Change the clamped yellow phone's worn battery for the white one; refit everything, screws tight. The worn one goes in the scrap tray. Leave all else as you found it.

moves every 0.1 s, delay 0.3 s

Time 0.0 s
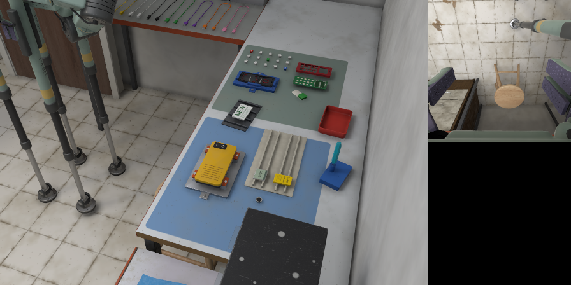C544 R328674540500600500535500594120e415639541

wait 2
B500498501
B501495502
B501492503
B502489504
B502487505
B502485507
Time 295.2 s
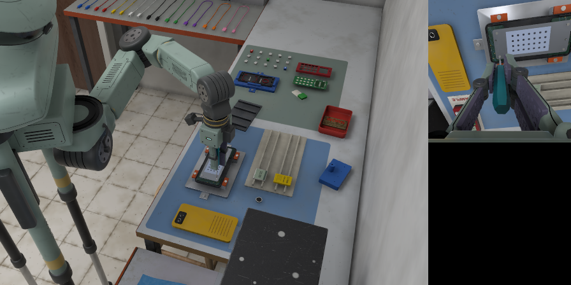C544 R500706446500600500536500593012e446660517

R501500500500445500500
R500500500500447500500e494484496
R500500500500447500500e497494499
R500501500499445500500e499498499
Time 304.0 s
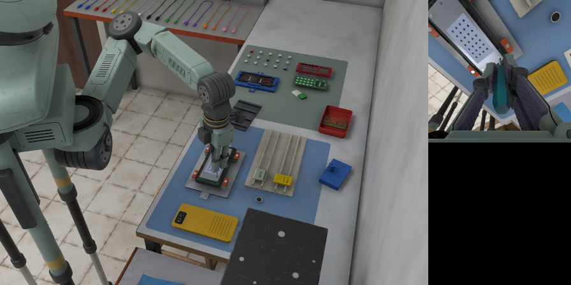C544 R501707447500600500569500428012e441647514

R500501503
R500501501
R500501498
R501500499
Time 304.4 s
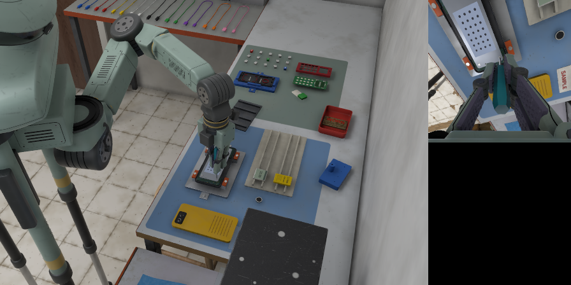C544 R501708447500600500576500435012e441649515

R501500502
R501500501
R501500498
R501500498
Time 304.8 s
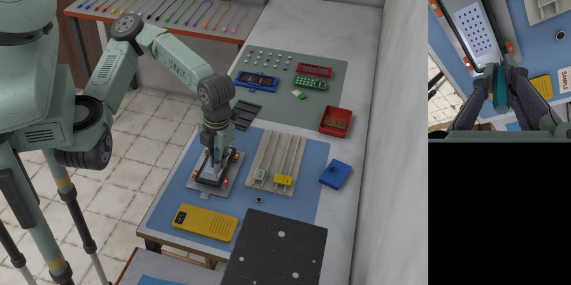C544 R501708447500600500576500435012e441649515

R500501500
hold
hold
hold
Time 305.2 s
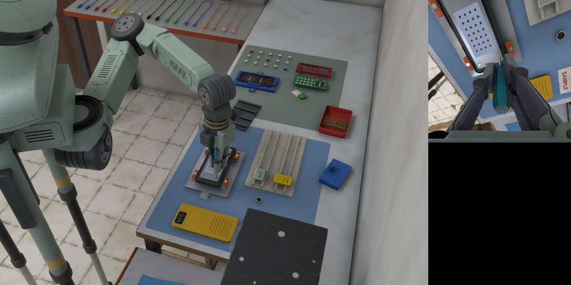C544 R501708447500600501576501435012e442648515

R500501500500522500500
R500501500500545500500
R501501500500554500500
R501501500500555500500e510527504
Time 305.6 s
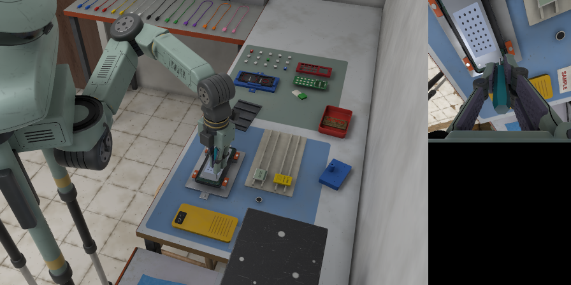C544 R501708447500600500574500433012e441649515

R501501500500556500500
R501501500499555500500e503513502
R500501500500555500500e500503501
R500501499500554499500e501503500
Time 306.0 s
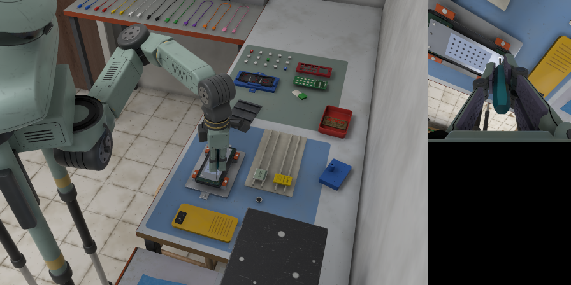C544 R501708447500600500496500400012e446660517

R500501499500554500500e500499500
R500501499500555500500
R500501499500556500500e499497500
R500501500500556500500
